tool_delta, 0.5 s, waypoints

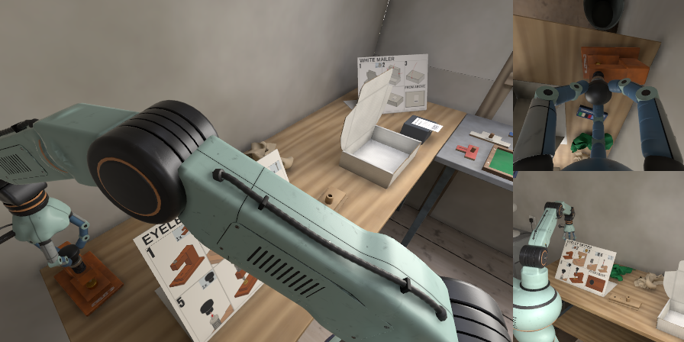R -415 512 334, 0 100 -1, -42 1 91, 34, tips 0 -25 146, 22 12 146, -22 12 146. Base. Camera 1503, 1 64 77, 100 -1 0

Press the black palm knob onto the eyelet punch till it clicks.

R500500513500500500485t500524488i472482481m528482482 B500500500
